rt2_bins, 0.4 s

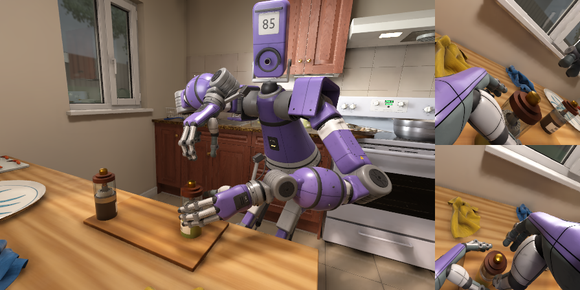R 548 131 227, 3 17 -99, 100 -1 3, 51, tips 15 14 124, 24 80 125, 6 79 125, -10 40 65. L 580 148 106, 37 -86 -34, -92 -40 -1, 96, tips 15 11 123, 21 -104 125, 4 -106 125, -12 -106 122. Base. Camera 871 561 368, -64 -74 -21, -76 65 3

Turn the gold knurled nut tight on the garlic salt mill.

0 97 124 145 166 131 128 120 128 128 128 128 128 128 128 128 128 128 128 128 110 170 146 128 128 128 0 128 128 128 128 128 128 128 128 128 128 128 128 128 128 128
